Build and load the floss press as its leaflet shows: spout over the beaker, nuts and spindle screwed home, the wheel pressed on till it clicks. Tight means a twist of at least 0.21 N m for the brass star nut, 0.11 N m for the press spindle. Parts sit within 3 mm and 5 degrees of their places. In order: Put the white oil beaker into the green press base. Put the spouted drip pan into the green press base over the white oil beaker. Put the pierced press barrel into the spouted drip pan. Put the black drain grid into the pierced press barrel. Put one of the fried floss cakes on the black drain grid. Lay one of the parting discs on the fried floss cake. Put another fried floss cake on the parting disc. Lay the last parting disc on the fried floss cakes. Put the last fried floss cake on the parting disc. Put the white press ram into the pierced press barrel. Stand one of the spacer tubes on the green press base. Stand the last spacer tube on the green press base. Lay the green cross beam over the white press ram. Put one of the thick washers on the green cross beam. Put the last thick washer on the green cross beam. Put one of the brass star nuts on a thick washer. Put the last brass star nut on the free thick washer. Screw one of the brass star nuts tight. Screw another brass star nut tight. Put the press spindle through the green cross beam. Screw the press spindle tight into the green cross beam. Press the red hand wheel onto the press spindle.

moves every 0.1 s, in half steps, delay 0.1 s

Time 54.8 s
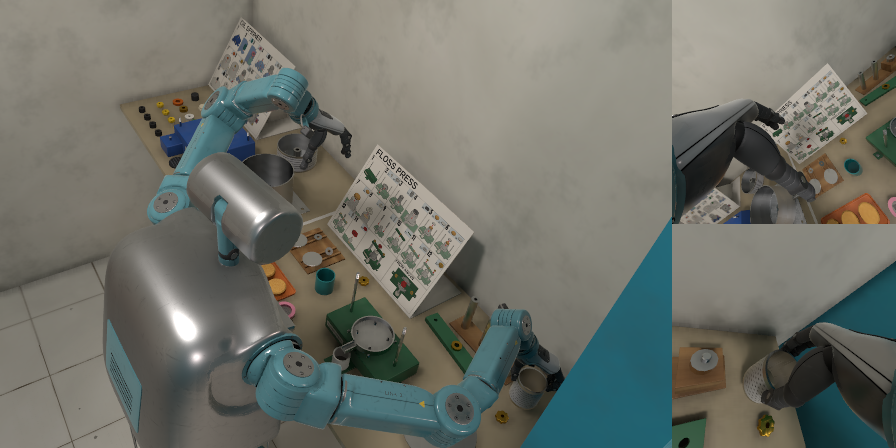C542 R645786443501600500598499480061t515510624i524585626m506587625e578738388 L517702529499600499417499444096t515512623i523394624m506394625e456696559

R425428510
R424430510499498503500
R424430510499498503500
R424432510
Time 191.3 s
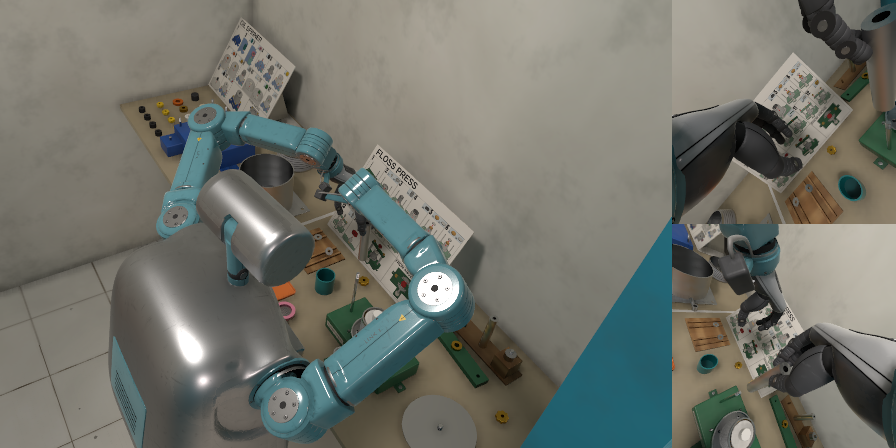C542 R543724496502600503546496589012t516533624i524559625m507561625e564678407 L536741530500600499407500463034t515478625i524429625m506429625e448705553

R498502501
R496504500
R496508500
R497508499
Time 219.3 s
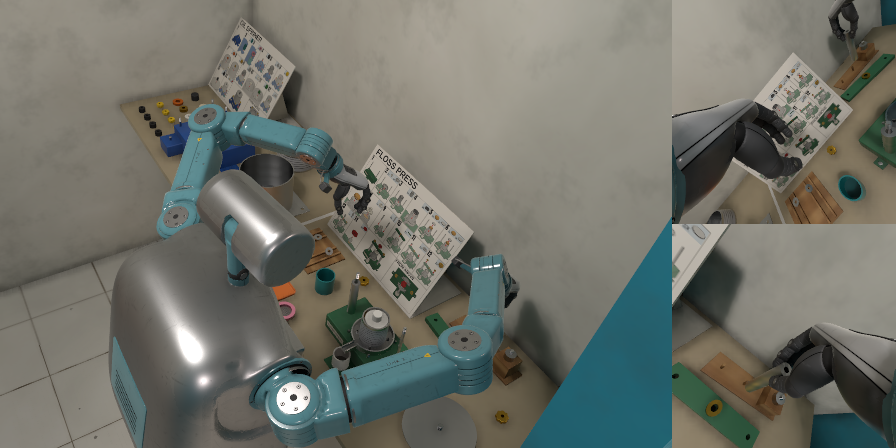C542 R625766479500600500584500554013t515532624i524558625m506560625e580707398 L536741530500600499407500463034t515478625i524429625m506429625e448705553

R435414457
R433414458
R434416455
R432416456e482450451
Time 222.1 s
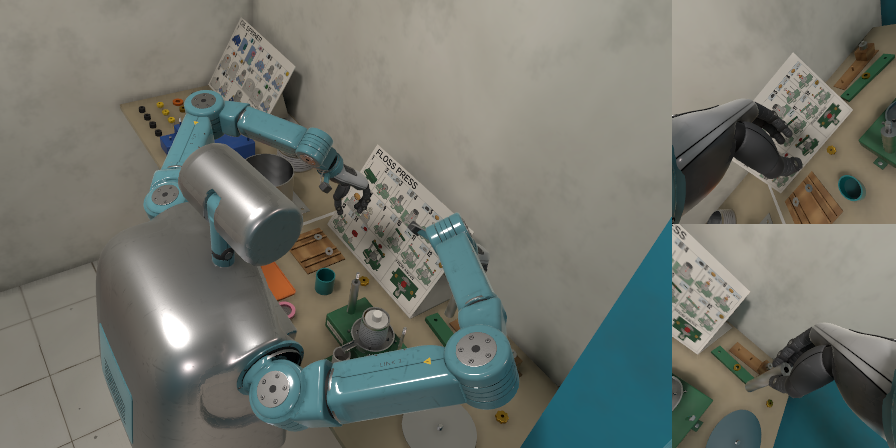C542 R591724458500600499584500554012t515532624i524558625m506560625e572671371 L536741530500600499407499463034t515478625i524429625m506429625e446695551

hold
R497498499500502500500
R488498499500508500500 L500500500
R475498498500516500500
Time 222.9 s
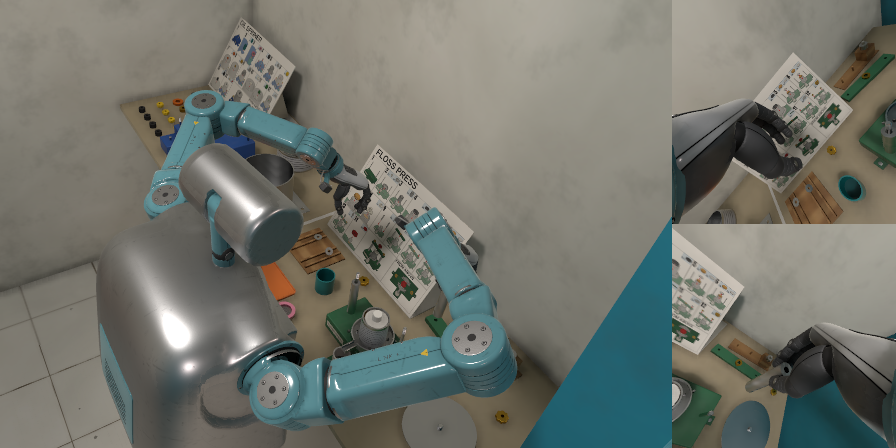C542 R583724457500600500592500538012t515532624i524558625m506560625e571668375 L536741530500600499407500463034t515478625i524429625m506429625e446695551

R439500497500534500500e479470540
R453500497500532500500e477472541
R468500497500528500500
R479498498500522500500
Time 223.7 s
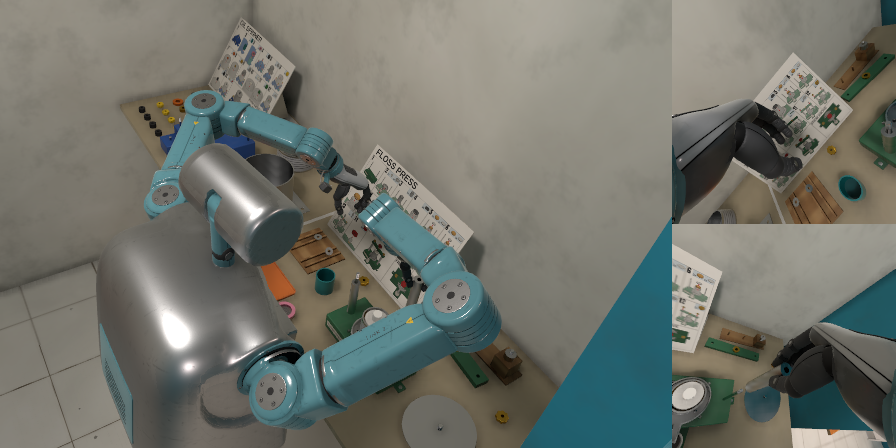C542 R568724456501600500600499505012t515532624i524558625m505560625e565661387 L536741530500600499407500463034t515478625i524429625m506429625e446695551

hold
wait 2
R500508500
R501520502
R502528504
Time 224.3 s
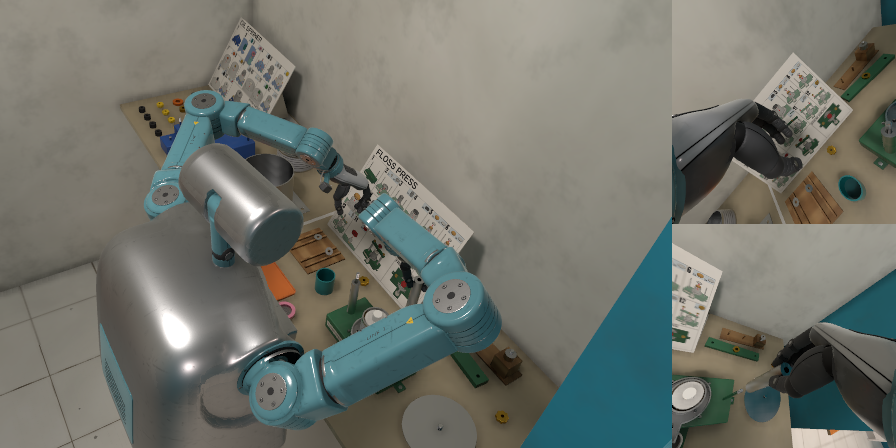C542 R568725456501600500600499505012t515532624i524558625m505560625e565661387 L536741530500600499407500463034t515478625i524429625m506429625e446695552

R501532502
R500536500
R500534500
R500526500
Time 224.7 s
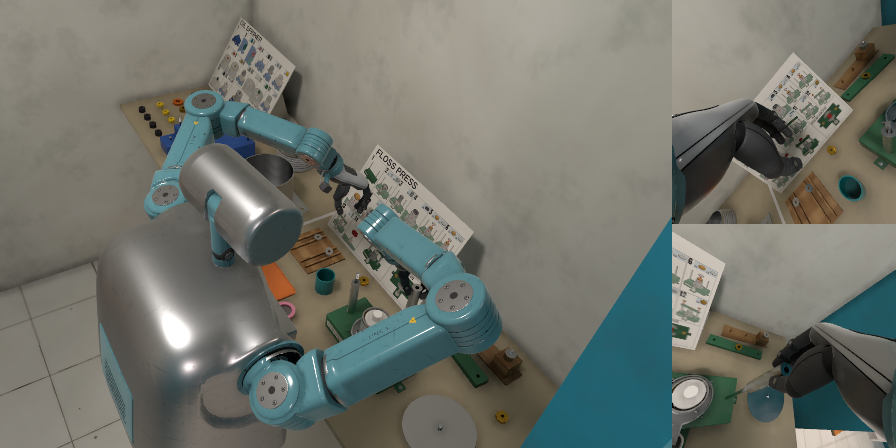C542 R569731457501600500600499505012t515532624i524558625m505560625e567664389 L536741530500600499407500463034t515478625i524429625m506429625e446695552

R500514500
R500506500
hold
hold
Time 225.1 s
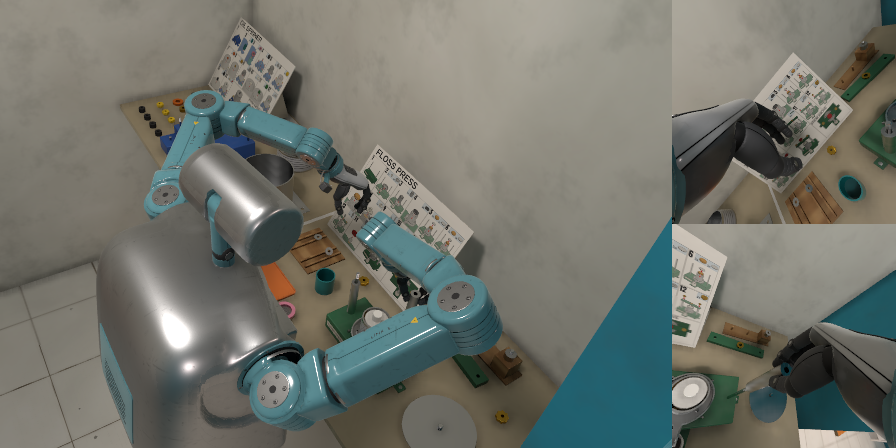C542 R569736456501600500600499505012t515532624i524558625m505560625e568666390 L536741530500600499407500463034t515478625i524429625m506429625e446695552

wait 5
R500500500
hold
R500502500
R498502501
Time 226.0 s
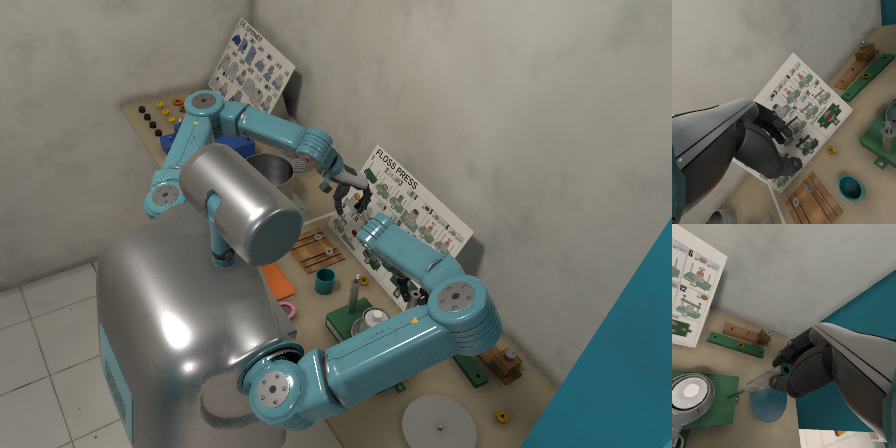C542 R569736457501600500600499505012t515532624i524558625m505560625e568667390 L536741530500600499407500463034t515478625i524429625m506429625e446695552

R498502501
R500502500
hold
R500502500
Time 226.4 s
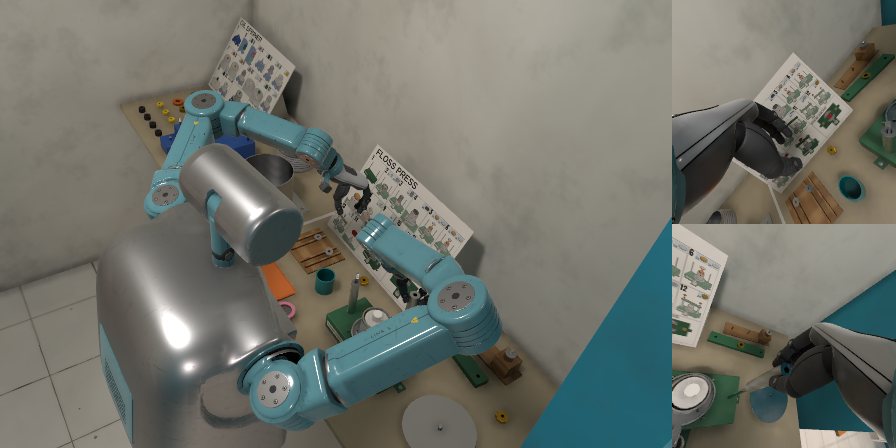C542 R569737457501600500600499505012t515532624i524558625m505560625e568667390 L536741530500600499407500463034t515478625i524429625m506429625e446695552

R500504500
R500506500
R500498500
hold
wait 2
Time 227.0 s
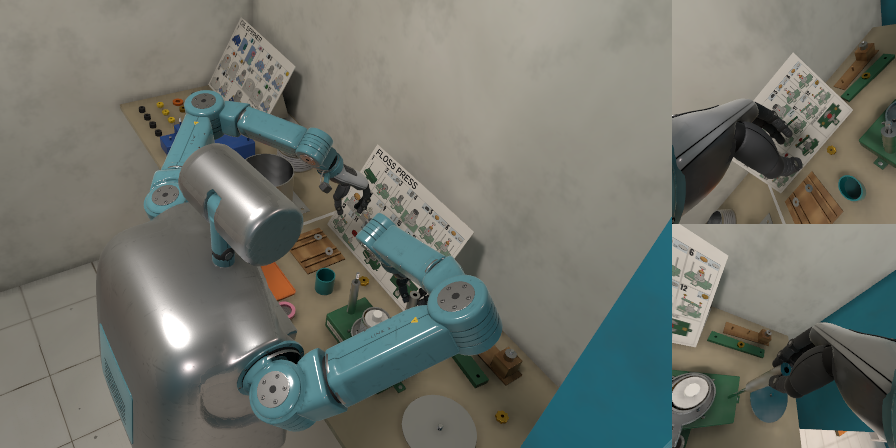C542 R569737457501600500600499505012t515532624i524558625m505560625e568667390 L536741530500600499407500463034t515478625i524429625m506429625e446695552

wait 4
R499500498
hold
hold
R500498500
R500496500
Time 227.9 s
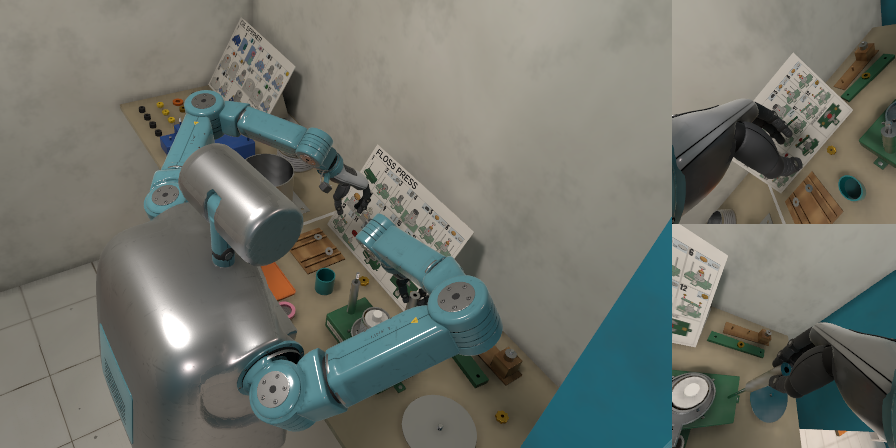C542 R569737457501600500600499505012t515532624i524558625m505560625e568667390 L536741530500600499407500463034t515478625i524429625m506429625e446695551

Rt501519494i498489496
R502496499
hold
hold
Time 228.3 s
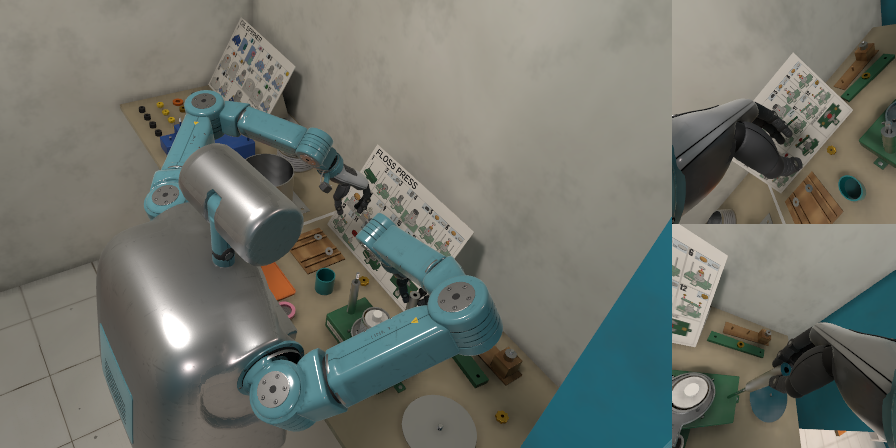C542 R569737456501600500600499505012t515532624i524558625m505560625e568667390 L536741530500600499407500463034t515478625i524429625m506429625e446695552

hold
hold
R500500500
R500502500t503520493
R499504498
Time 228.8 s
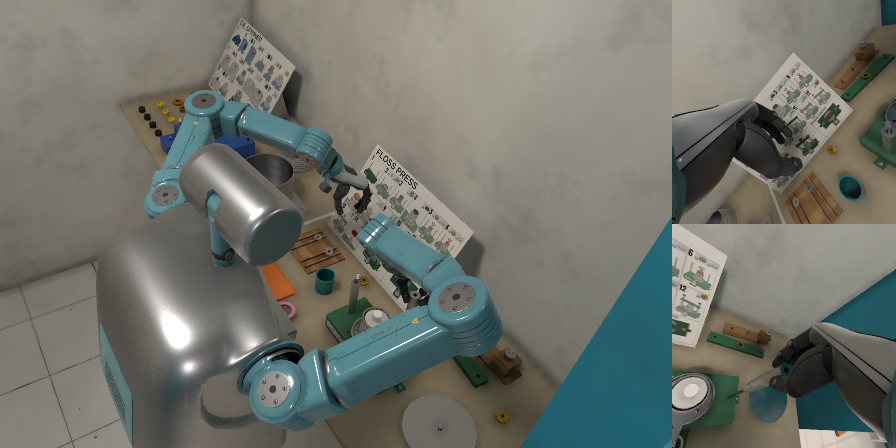C542 R569737456501600500600499505012t514531624i524557625m505560625e568667390 L536741530500600499407500463034t515478625i524429625m506429625e446695552

hold
R500502500
hold
R500502500
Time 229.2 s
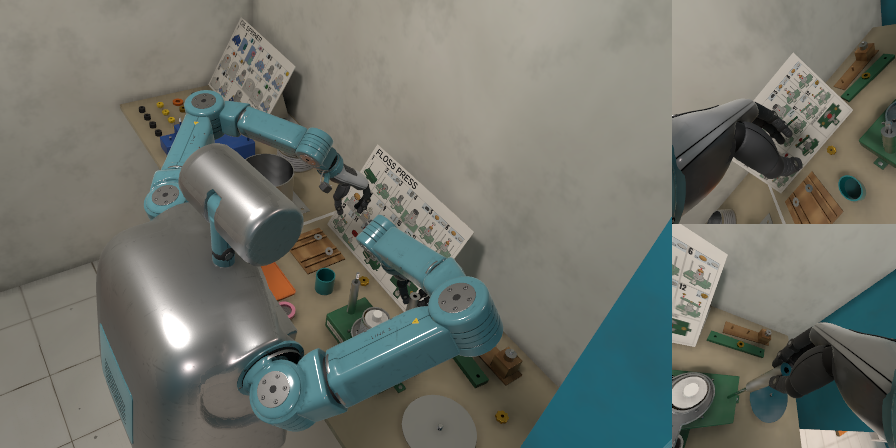C542 R569737456501600500600499505012t515531624i524557625m505560625e569667390 L536741530500600499407500463034t515478625i524429625m506429625e446695552

R500504500
R498506501
R498506501
R500504500
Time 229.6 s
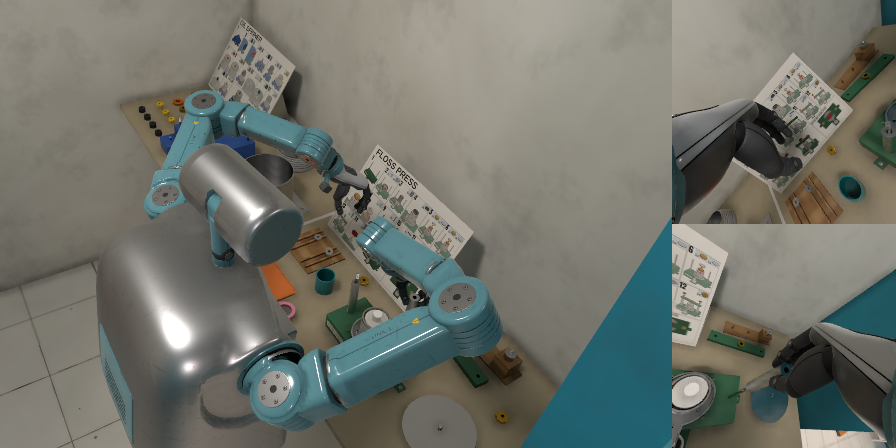C542 R569739456501600500600499505012t515531624i524557625m505560625e569668390 L536741530500600499407500463034t515478625i524429625m506429625e446695552

hold
hold
R498510501
R498524501
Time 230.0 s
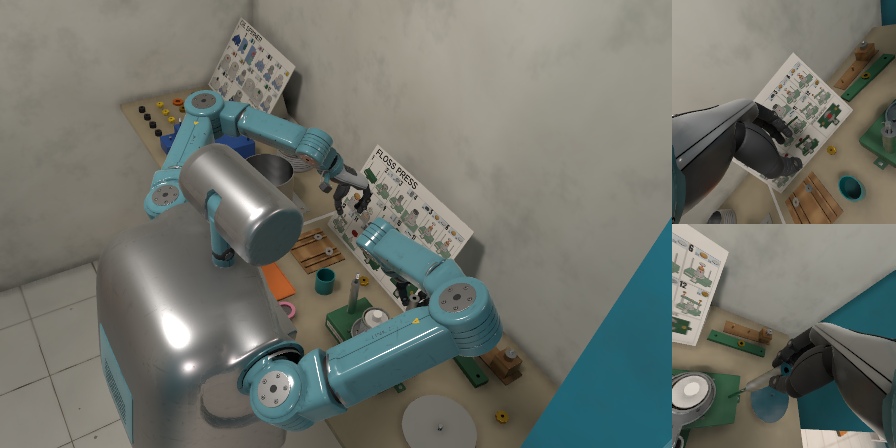C542 R569739456501600500600499505012t515531624i524557625m505560625e569668391 L536741530500600499407500463034t515478625i524429625m506429625e446695552

R496546502499500498500
R496562502497500497500
R498574501e506534532
R500578500e507540530
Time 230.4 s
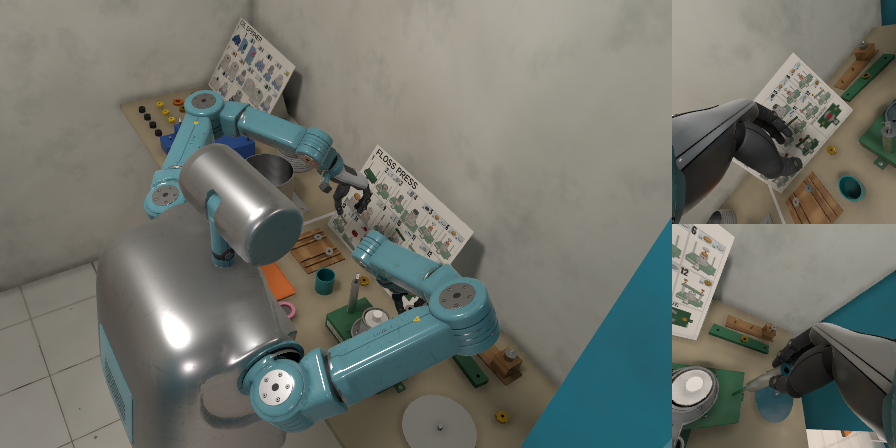C542 R568750457502600498600498505012t515531624i524557625m505560625e570673394 L536741530500600499407500463034t515478625i524429625m506429625e446695551

R500580500e508544527
R499580498e509548525
R498570501e505544522
R498556501e504538518
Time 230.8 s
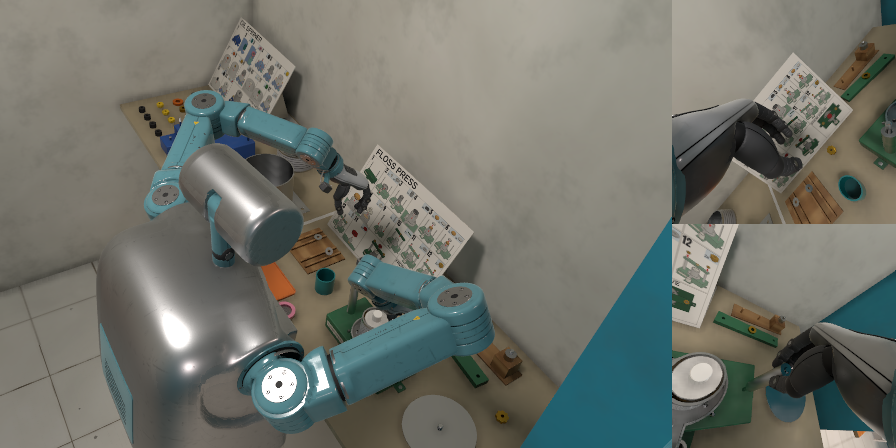C542 R568768457502600498600498505012t515532624i524557625m505560625e572682400 L536741530500600499407500463034t515478625i524429625m506429625e446695551

R500536500e502524510
R500518500e502512504
Re499502503
hold
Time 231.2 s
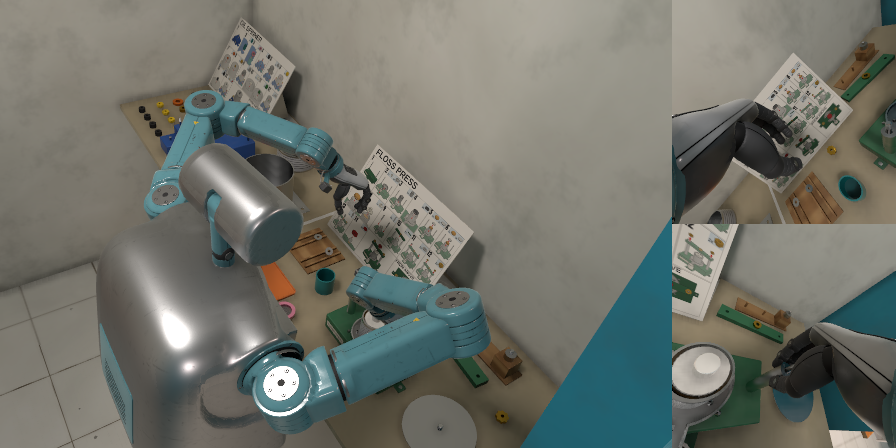C542 R568774457502600498600498505012t515532624i524557625m505560625e573688403 L536741530500600499407500463034t515478625i524429625m506429625e446695551

R500500500
hold
Rt502515495i498492497m500492496
Rt501505499i499497499m500497499
Rt500499500i500501500m500501500
Rt500499500i500501500
Rt500499500i500502500m500502500
Rt500498500i500502500m500502500
Rt500495500i500507500m500506500
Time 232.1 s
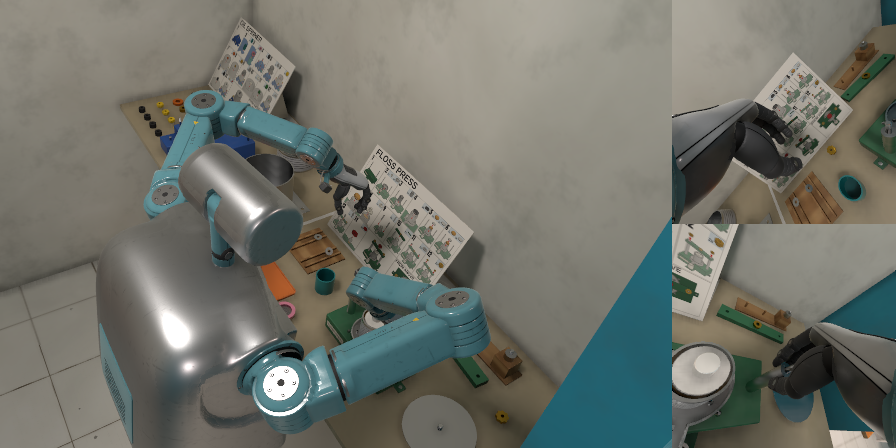C542 R568775457502600499600498505017t515529624i524560626m505562625e573688403 L536741530500600499407500463034t515478625i524429625m506429625e446695551

Rt500490500i500513500m500511500
Rt500486500i500516500m501515500
Rt500486500i500516500m501514500
Rt500491500
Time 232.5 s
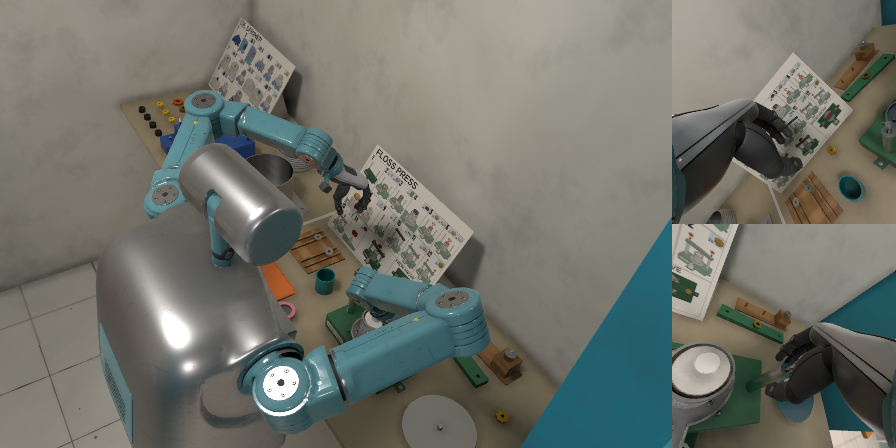C542 R568775457502600499600498505038t515520625i524572626m506573625e573688403 L536741530500600499407500463034t515478625i524429625m506429625e446695551

hold
hold
Rm500501500
R500498500
R500486500
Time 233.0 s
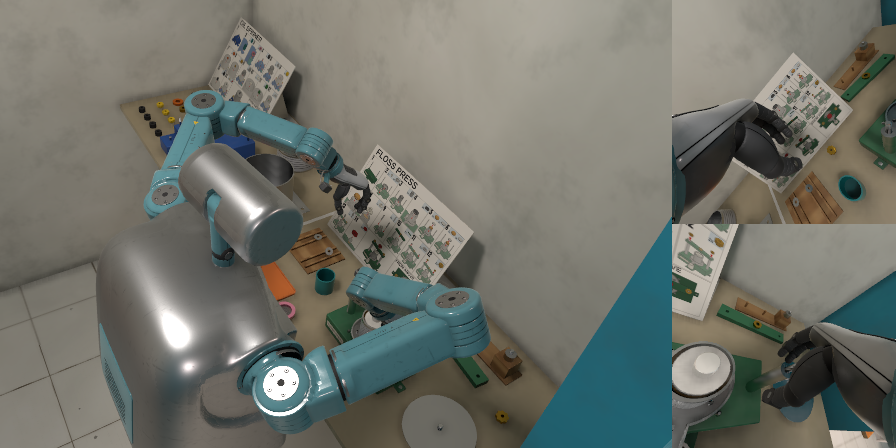C542 R568775457502600498600498505056t515511625i524582626m506582625e573688403 L536741530500600499407500463034t515478625i524429625m506429625e446695551

R500470500
R500448500500498500500
R503432503500494500500
R520424511500490500500e496452467
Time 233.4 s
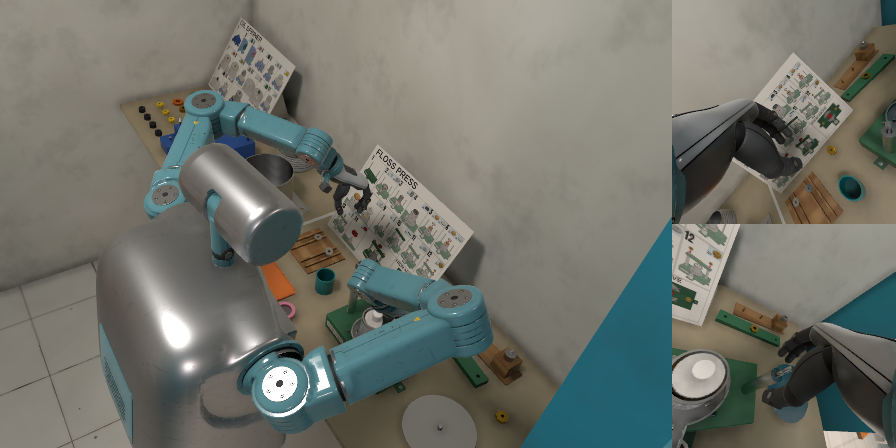C542 R568766457502600499600498506056t515511625i524582626m506582625e572684401 L536741530500600499407500463034t515478625i524429625m506429625e446695551

R540430519500486500500e496460467
R561470532501486502500e505492476
R575518539501486502500e509520496
R576552538500486500500
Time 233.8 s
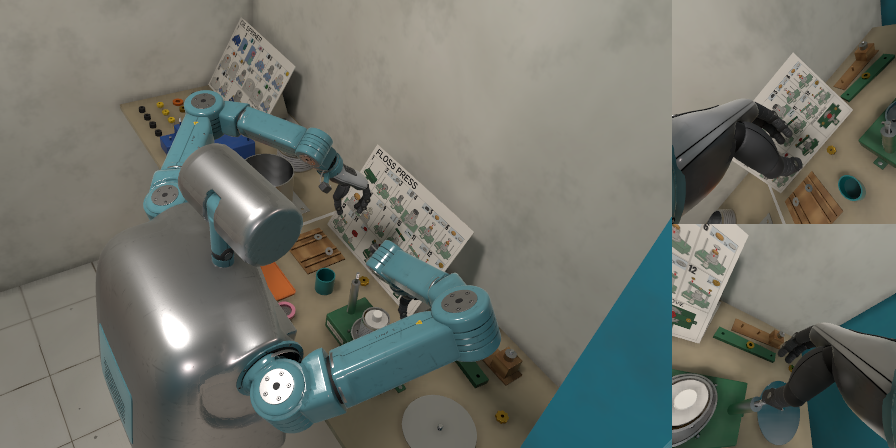C542 R578757462501600499599499515056t515511625i524582626m506582625e572677395 L536741530500600499407500463034t515478625i524429625m506429625e446695552

R571564536502486499500
R566572534503486501500
R563576533500486500500
R560578530500486500500
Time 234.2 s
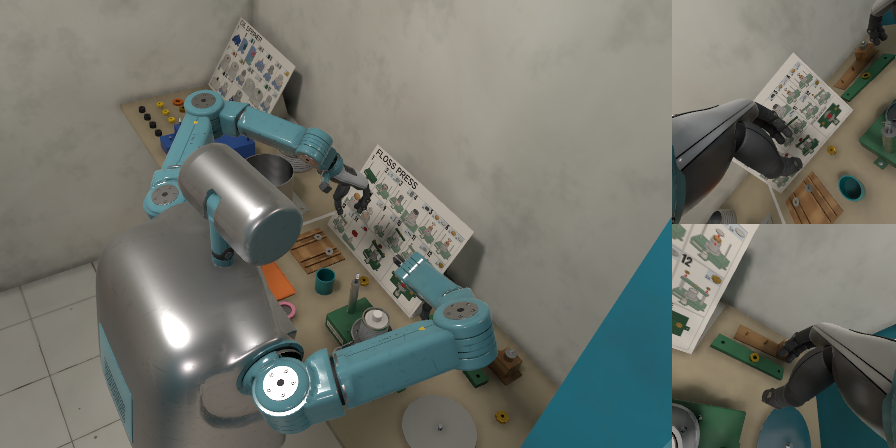C542 R593770469500600499597500525056t515511625i524582626m506582625e575687397 L536741530500600499407500463034t515478625i524429625m506429625e446695551

R558580531502486499500
R555582530502486499500e499578518
R552584527503486501500e494578520
R546578523503484501500
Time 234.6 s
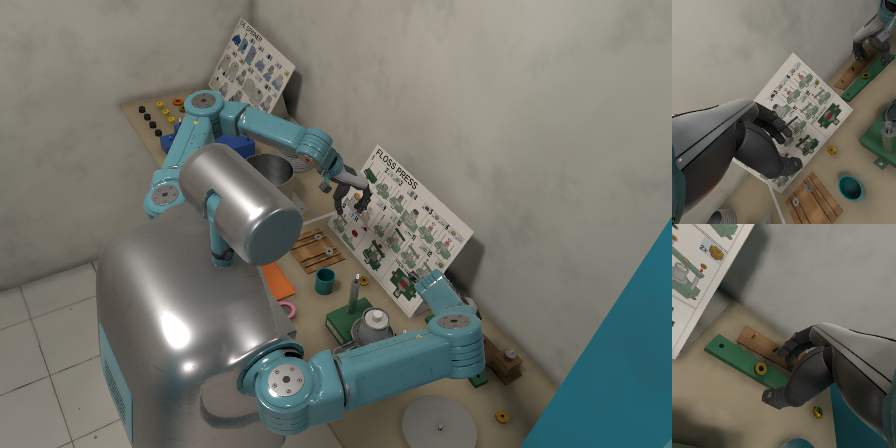C542 R605787475500600499594501535056t515511625i524582626m506582625e575702402 L536741530500600499407500463034t515478625i524429625m506429625e446695551

R534564517502486499500
R520548511502488499500
R510534507502490499500
R503518503
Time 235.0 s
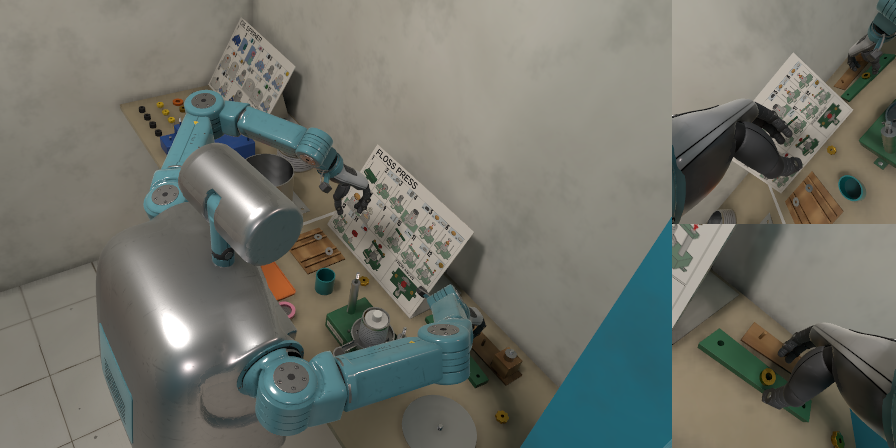C542 R612799479499600500590501544056t515511625i524582626m506582625e573714406 L536741530500600499407500463034t515478625i524429625m506429625e446695551

hold
hold
hold
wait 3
R500510500e499514498
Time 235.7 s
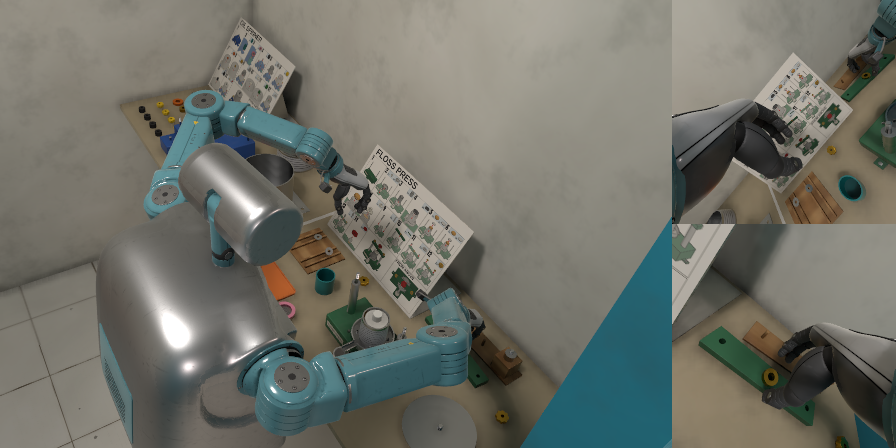C542 R612800479500600500589500545056t515511625i524582626m506582625e572716406 L536741530500600499407500463034t515478625i524429625m506429625e446695551

R500522500e497526497
R499534498e494536501
R500538500e489536505
R500532500
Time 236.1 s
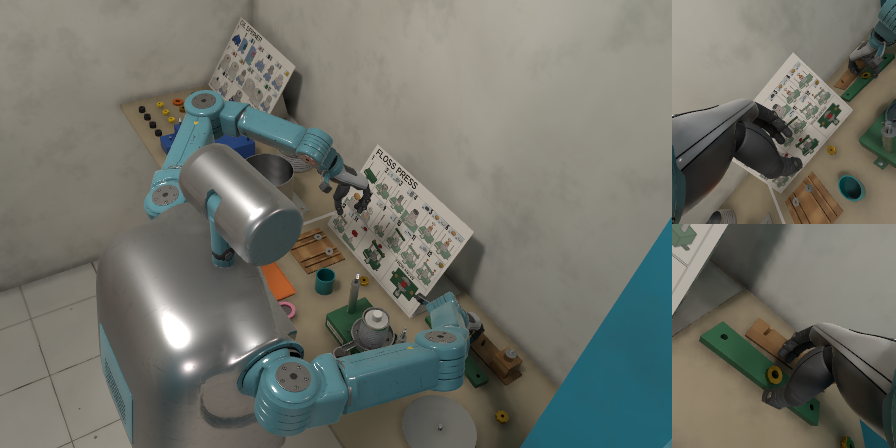C542 R612804479500600500589500545056t515511625i524582626m506582625e572720406 L536741530500600499407500463034t515478625i524429625m506429625e446695551

R500520500
hold
hold
hold
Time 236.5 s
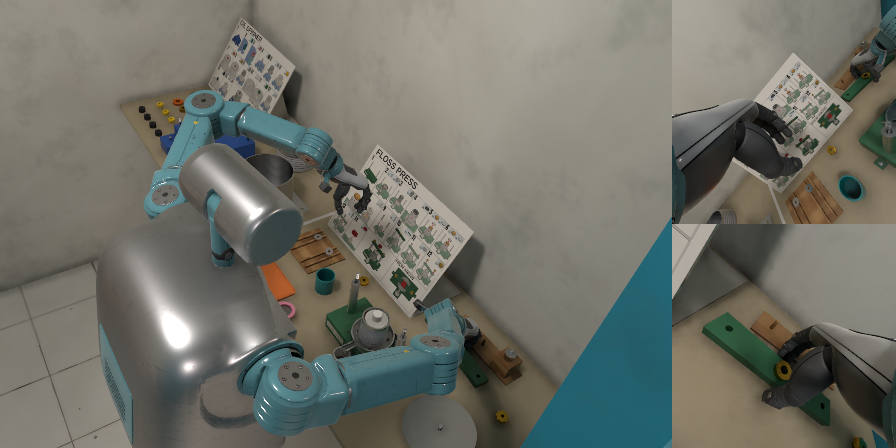C542 R612809479500600500589500545056t515511625i524582626m506582625e570724407 L536741530500600499407500463034t515478625i524429625m506429625e446695551

Rt501505500i499495500m500495500
hold
Rt500505500i500495500m500495500
Rt500504500i500495500m500495500
Rt500504500i500495500m500495500
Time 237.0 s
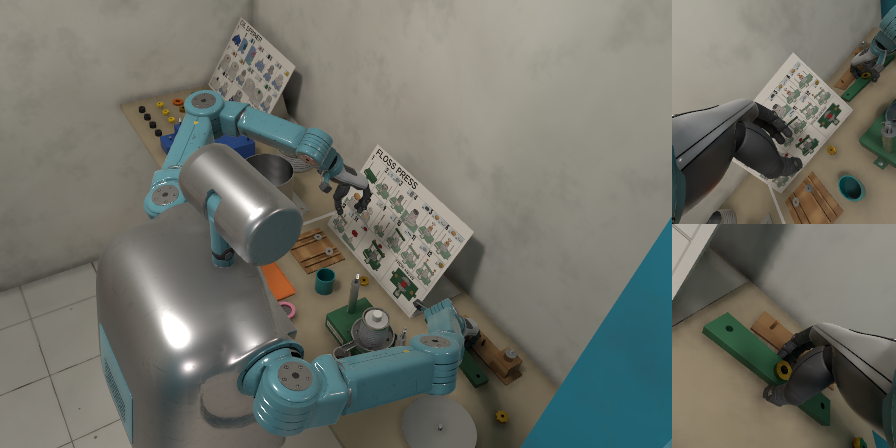C542 R612809479500600500589500545047t515515625i524578626m506578625e570724407 L536741530500600499407500463034t515478625i524429625m506429625e446695551

Rt500504500i500494500m500495500
Rt500504500i500497500m500498500
Rt500504500i500500499m500500499
R498502501t500505500
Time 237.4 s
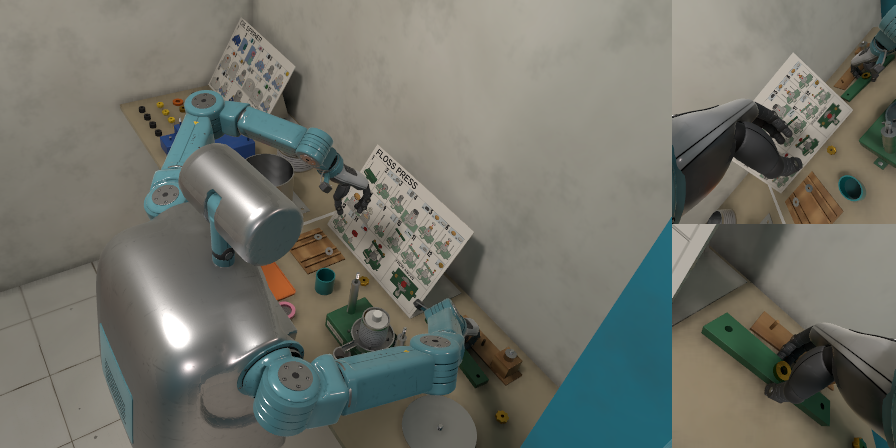C542 R612809479500600500589500545038t515520625i524573626m506573626e570724407 L536741530500600499407500463034t515478625i524429625m506429625e446695551

Rt500505499i500495499m500496499
Rt501515497i499489499m500490498
Rt502525493i498484497m500485496
R498490501t503528491i498484496m499485495
R497474499t503529491i498483496m499485495
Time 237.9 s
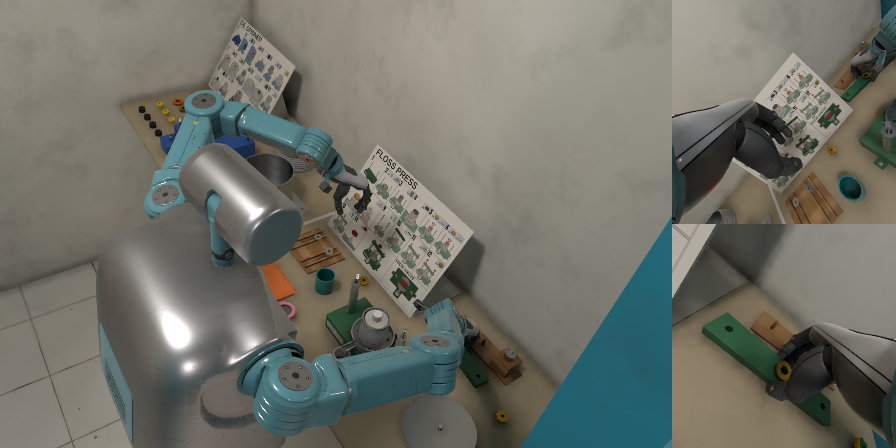C542 R612809479500600500589500545035t515522625i524572625m507572625e570724407 L536741530500600499407500463034t515478625i524429625m506429625e446695551

R494448496
R487422491499500498500
R476404485e527430463
R469398479e526426460
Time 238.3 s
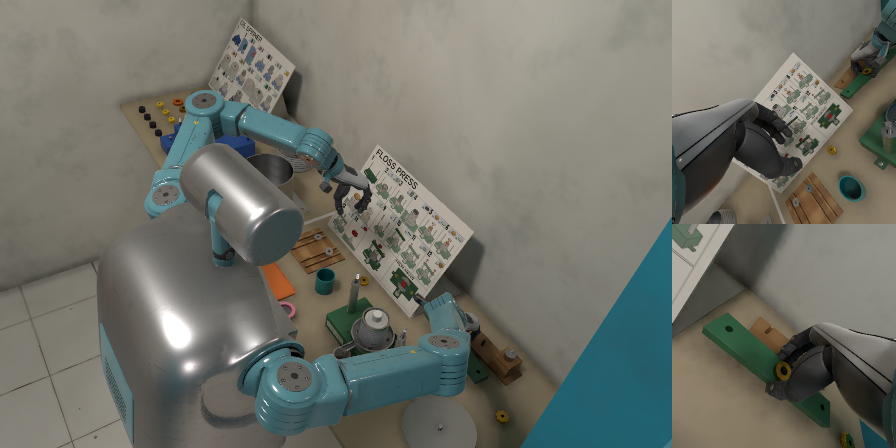C542 R610801478500600500589500545034t515522625i524571626m506571625e573718403 L536741530500600499407500463034t515478625i524429625m506429625e446695551

R466398478e520428458
R465402476e514434458
R465400476e509434461
R462400475e505436463
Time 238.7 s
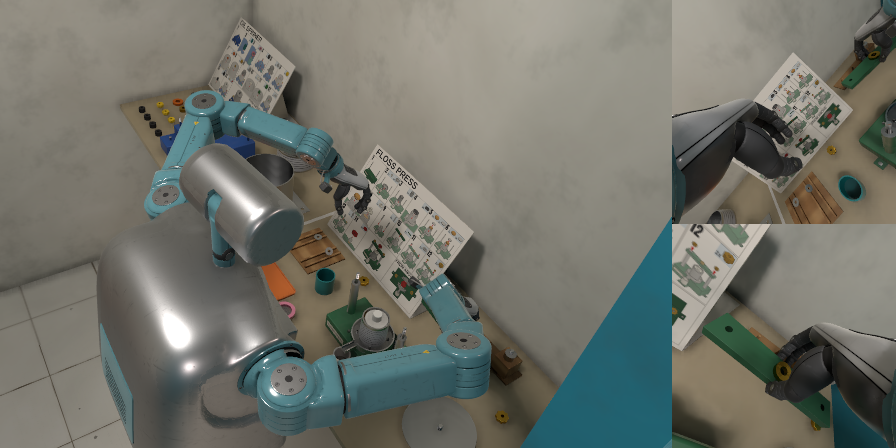C542 R603781473500600500589500545034t515522625i524571626m506571625e578704394 L536741530500600499407499463034t515478625i524429625m506429625e446695551

R461400476e501440464
R461400476e498442466
R462402475e495444465
R464408474e493448470
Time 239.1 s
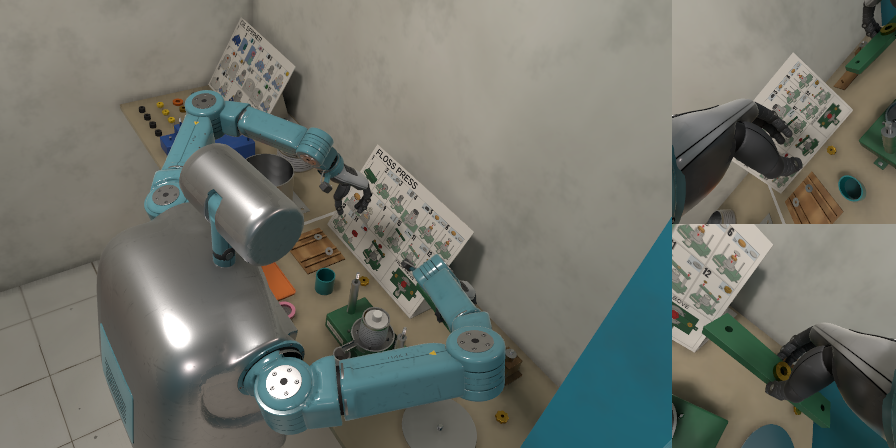C542 R595761468500600500589500545034t515522625i523571626m506571625e578691386 L536741530500600499407499463034t515478625i524429625m506429625e446695551

R469418481e489450476
R476436485
R485460491
R494476496
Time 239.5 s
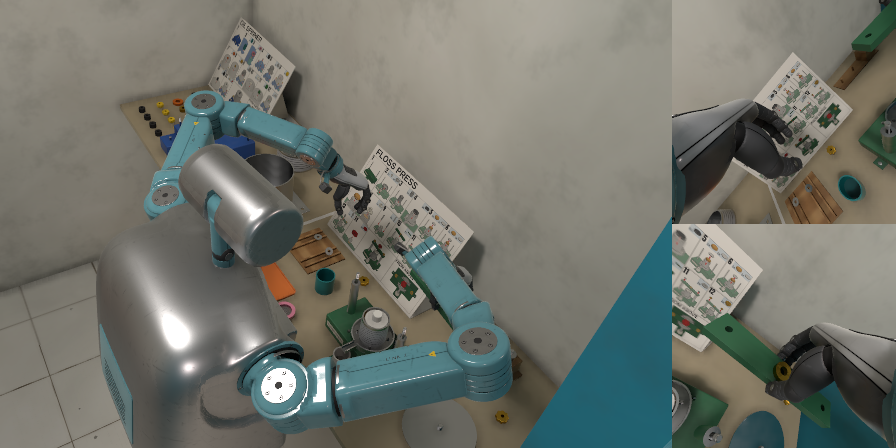C542 R589746463500600500589500545034t515522625i523571626m506571625e576682381 L536741530500600499407499463034t515478625i524429625m506429625e446695552

R497490499
hold
hold
R498490501t502529490i499485496m500487496e505510496 L499494498e500504500
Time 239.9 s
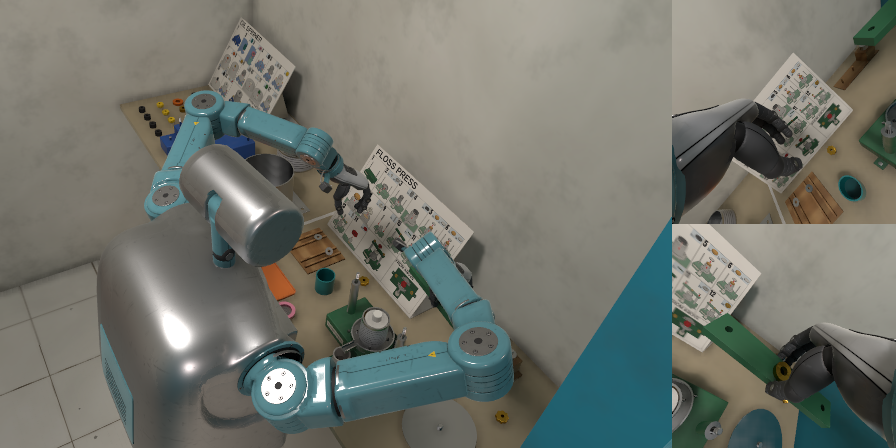C542 R588743463500600499589500545034t515522625i523571626m506571625e576681380 L536741530500600499407500463034t515478625i524429625m506429625e446695552

R497474499e510530493 L497480499e502514499
R499456498e509534491 L497462499e503514497
R499446498e504526494 L497452499e504506494
R500440500e497518499 L500446500e506496493
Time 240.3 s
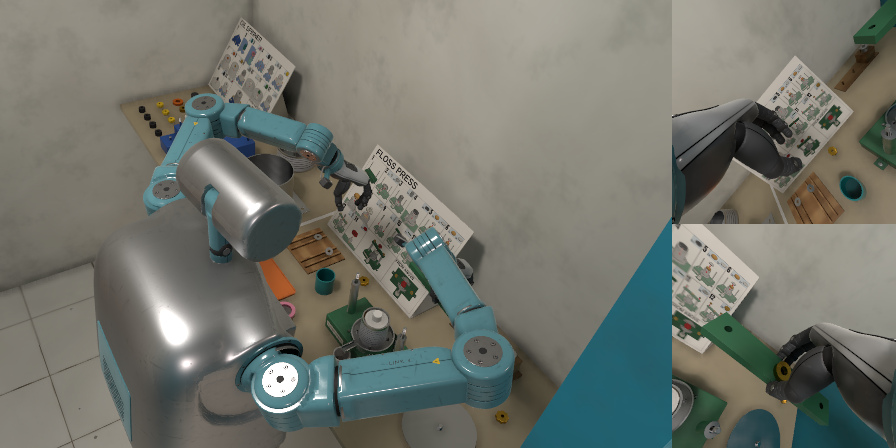C542 R588739463500600499589500545034t515522624i524571626m507572626e578686379 L536737530500600499407500463034t515478625i524429625m506429625e446697551

R498440501e495518504 L498448501e507496492
R498448501e493520508 L500454500e509500491
R501462502e491522509 L500466500e508504490
R501480502e489530509 L500484500e506512489
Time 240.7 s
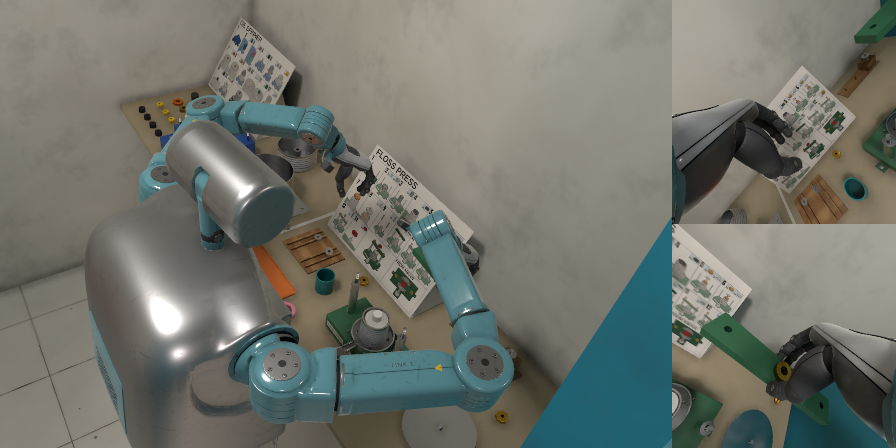C542 R588728463500600499589500545034t515522624i524571626m507572626e577690380 L536725530500600499407500463034t515478625i524429625m506429625e448696549

Re493530508 Le506516493
hold
hold
hold
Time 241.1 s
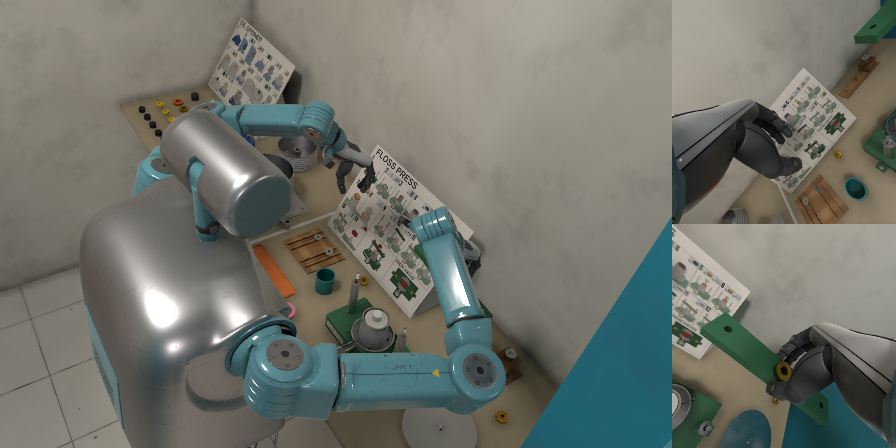C542 R588726463500600499589501545034t515522624i524571626m507572626e575696381 L536724530500600499407499463034t515478625i524429625m506429625e449699548

R485502505500498500500
R470514511
R454530519500496500500
R442540522502494499500t504529491m499486495
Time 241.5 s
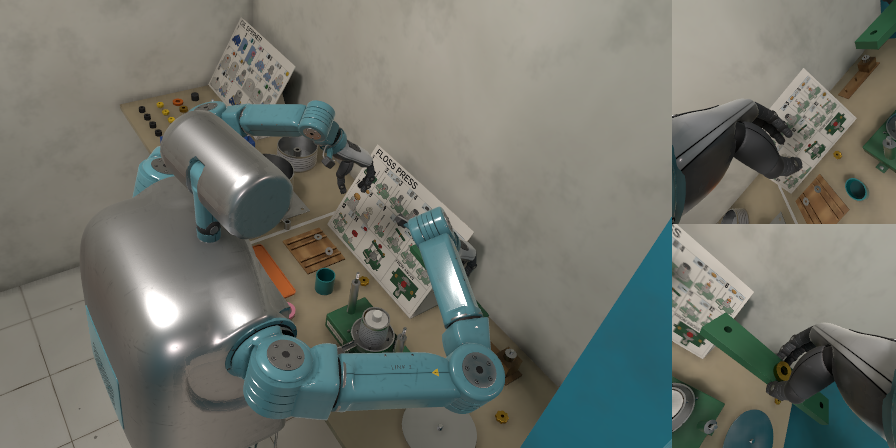C542 R585728464500600499589501546034t515522624i524571626m507572626e575697382 L536724530500600499407499463034t515478625i524429625m506429625e449699548

R432548524502494499500
R426552527500496500500
R424554530500496500500
R425552529500494500500e481530540
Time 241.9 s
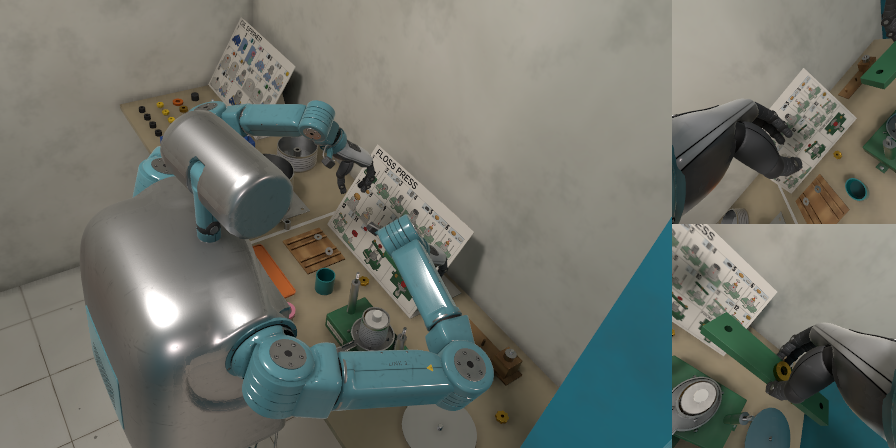C542 R572739470500600500587500549034t515522624i524571626m507571626e573704388 L536723530500600499407500463034t515478625i524429625m506429625e449699548

R434544523501494502500e483524534
R447534518501494502500e484520527
R464522512500496500500e489514518
R480510509e494508511
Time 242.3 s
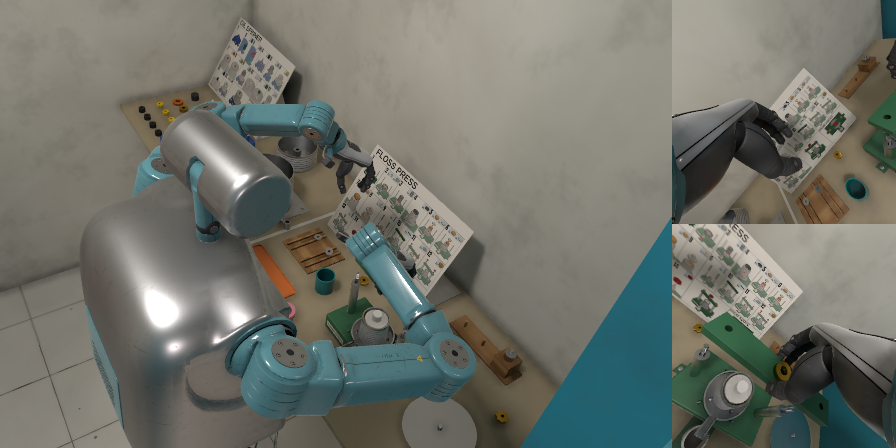C542 R558750475500600500585500553034t515522624i524571626m507571626e569710396 L536724530500600499407499463034t515478625i524429625m506429625e449698548

R491502504500498500500e498502505
hold
hold
R499494498
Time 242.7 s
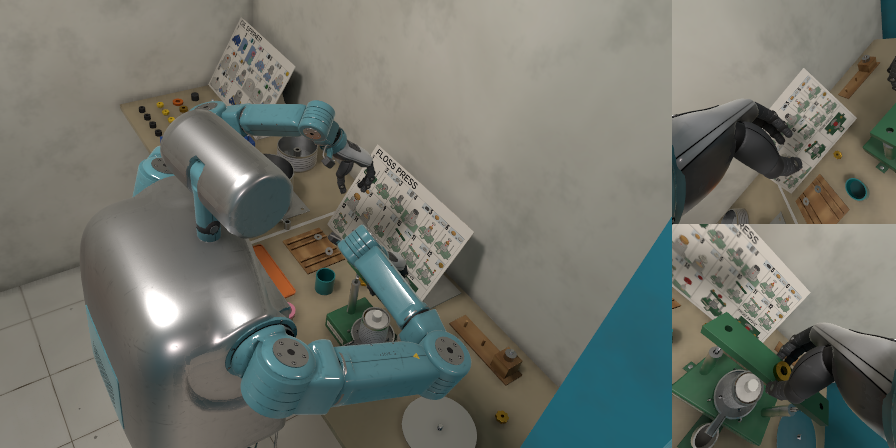C542 R555752476500600500584500554034t515522624i524571626m507571626e568711397 L536723530500600499407500463034t515478625i524429625m506429625e449698548

hold
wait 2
R500496500
R500500500
R500504500
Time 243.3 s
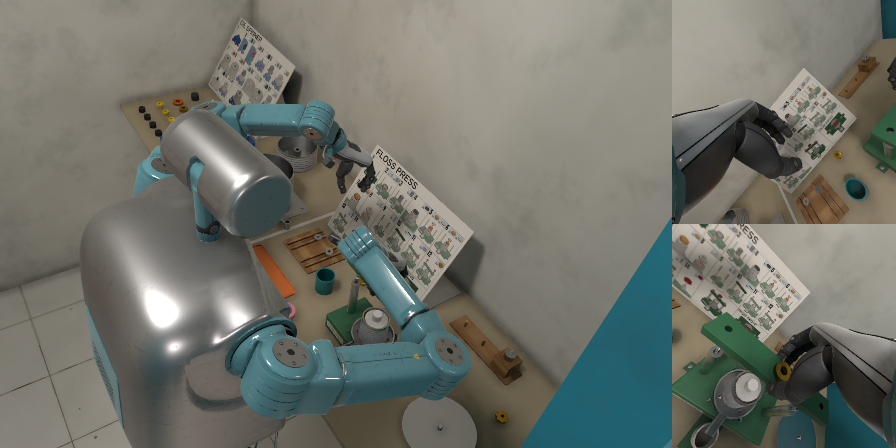C542 R555752476500600500584500554034t515522624i524571626m507571626e568711397 L536724530500600499407500463034t515478625i524429625m506429625e449698548

R502504499499502498500
R500504500
R498504501
R498506501499500498500
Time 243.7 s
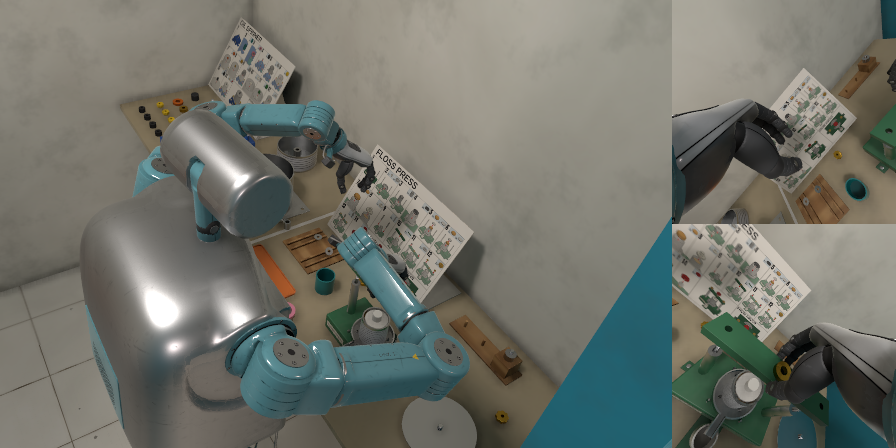C542 R556754476501600500585500553034t515522624i524571626m507571626e567712397 L536724530500600499407500463034t515478625i524429625m506429625e449698548

R500506500
R500504500
R500504500499502498500
R500504500
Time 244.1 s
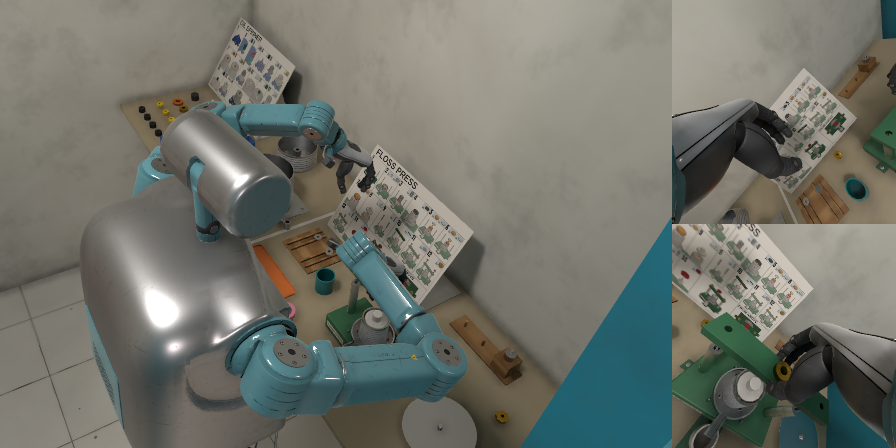C542 R556756476502600499585499553034t515522624i524571626m507571626e567713398 L536724530500600499407500463034t515478625i524429625m506429625e449698548

R497502499
R497500499
R500500500
R500500500
